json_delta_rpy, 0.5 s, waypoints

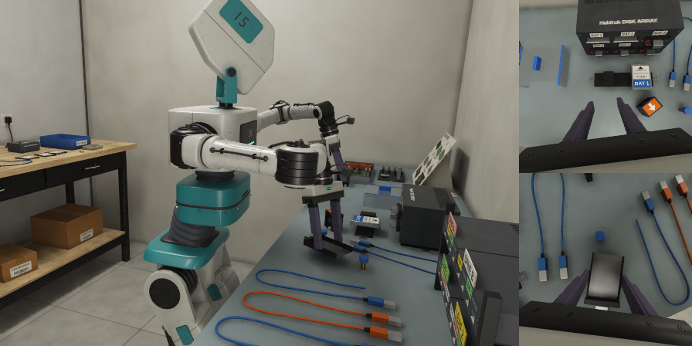R 412 -91 53, 19 -15 -97, -59 -80 0, 75. L 438 312 156, 36 1 -93, 3 -100 0, 54. Base. Camera 438 -1158 478, -21 95 -22, 97 22 4

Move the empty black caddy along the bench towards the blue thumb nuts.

{"right": {"position": {"x": -0.1, "y": 0.0, "z": -31.6}, "rotation": {"roll": 0.3, "pitch": 0.0, "yaw": 0.2}, "grip": 0.54}, "left": {"position": {"x": -0.1, "y": -0.1, "z": -0.1}}, "base": {"forward": -0.1, "left": 0.0, "turn_left": 0.0}}
